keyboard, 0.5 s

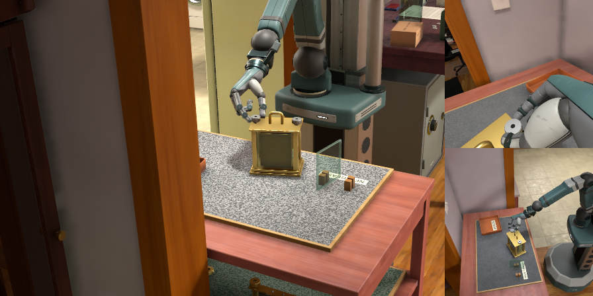R 45 735 1722, 30 66 -68, -94 10 -32, 11, tips 15 28 124, 15 65 126, 7 43 74. Base. Camera 897, -2 43 90, 100 5 0

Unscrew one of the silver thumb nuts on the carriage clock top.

> d1 r1 s4 i27 q29 j18 x11 thumb 1 13 -4 index 2 -15 -5 middle 0 0 -3
